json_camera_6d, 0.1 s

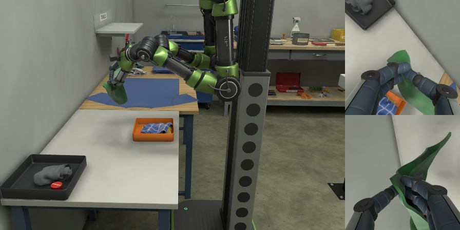R -256 -215 1521, -67 72 17, 74 65 16, 0, tips 0 -8 146, 12 5 147, -12 5 147. L -257 -139 1344, -56 72 40, -50 -68 54, 0, tips 0 9 142, 12 4 143, -12 -3 147. Base. Camera 686, 1 -93 -37
{"right": {"position": [-0.256, -0.215, 1.521], "rotation": [-0.007, -0.234, 0.972, 0.738, 0.655, 0.163], "gripper": 0.000, "thumb": [0.000, -0.008, 0.146], "index": [0.012, 0.005, 0.147], "middle": [-0.012, 0.005, 0.147]}, "left": {"position": [-0.257, -0.139, 1.344], "rotation": [-0.661, -0.101, -0.743, -0.498, -0.682, 0.536], "gripper": 0.000, "thumb": [0.000, 0.009, 0.142], "index": [0.012, 0.004, 0.143], "middle": [-0.012, -0.003, 0.147]}, "base": [0.000, 0.000, 0.000]}

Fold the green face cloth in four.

{"right": {"position": [-0.269, -0.211, 1.524], "rotation": [0.020, -0.252, 0.968, 0.824, 0.553, 0.127], "gripper": 0.000, "thumb": [0.000, 0.015, 0.133], "index": [0.012, -0.012, 0.138], "middle": [-0.012, -0.013, 0.138]}, "left": {"position": [-0.270, -0.134, 1.346], "rotation": [-0.694, -0.053, -0.718, -0.537, -0.626, 0.565], "gripper": 0.000, "thumb": [0.000, -0.003, 0.136], "index": [0.012, 0.011, 0.139], "middle": [-0.012, 0.013, 0.138]}, "base": [0.000, 0.000, 0.000]}
